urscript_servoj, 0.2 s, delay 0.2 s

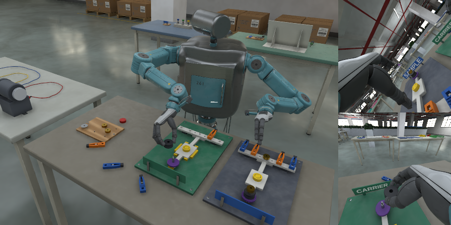R joints 108 18 -106 86 45 -72 147, 689 -67 120, 50 40 -77, 62 -78 0, 32, tips 15 22 124, 23 69 126, 7 69 125. L joints 26 57 -22 130 1 -51 48, 571 290 131, 70 8 -71, -71 19 -68, 96, tips 15 12 123, 21 -106 124, 4 -106 125. Torso joints 242. Base. Camera 1479 175 748, -82 -25 -51, -30 95 2
servoj([1.8865, 0.3105, -1.8510, 1.4926, 0.7776, -1.2529, 2.5586]) # right
rq_move(169) # right
set_thumb([0.015, 0.022, 0.124]) # right
set_index([0.023, 0.069, 0.126]) # right
set_middle([0.007, 0.069, 0.125]) # right
servoj([0.4624, 0.9996, -0.3877, 2.2718, 0.0095, -0.8902, 0.8412]) # left
rq_move(0) # left
set_thumb([0.015, 0.012, 0.123]) # left
set_index([0.021, -0.106, 0.124]) # left
set_middle([0.004, -0.106, 0.125]) # left
set_torso([0.242])
set_base([0.000, 0.000, 0.0000])

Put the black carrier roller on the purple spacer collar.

servoj([1.8144, 0.2124, -1.8665, 1.3602, 0.7257, -1.1829, 2.5568]) # right
rq_move(207) # right
set_thumb([0.016, 0.033, 0.122]) # right
set_index([0.023, 0.063, 0.125]) # right
set_middle([0.007, 0.064, 0.123]) # right
servoj([0.4584, 1.0002, -0.3863, 2.2704, 0.0078, -0.8853, 0.8433]) # left
